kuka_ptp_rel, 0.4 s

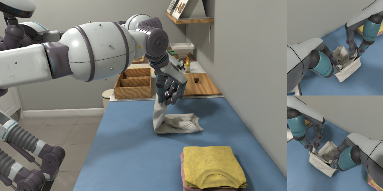R joints 136 44 -96 91 102 -63 29, 818 -116 142, -32 20 -93, 89 40 -22, 0, tips 21 48 154, 30 68 155, 6 67 154. L joints 129 36 -85 98 80 -69 65, 802 -10 143, -23 -29 -93, -97 12 21, 0, tips 21 -48 153, 30 -64 155, 6 -64 153. Torso joints 283. Base. Camera 911 -921 479, -19 91 -37, 98 19 -5

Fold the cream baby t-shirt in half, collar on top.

R: PTP_REL {A1 -2.05, A2 -4.86, A3 0.73, A4 -9.08, A5 2.46, A6 -2.70, A7 -4.00}
L: PTP_REL {A1 -1.67, A2 -2.56, A3 0.66, A4 -8.33, A5 3.72, A6 -0.17, A7 -6.35}
SET_torso({t1 1.9})
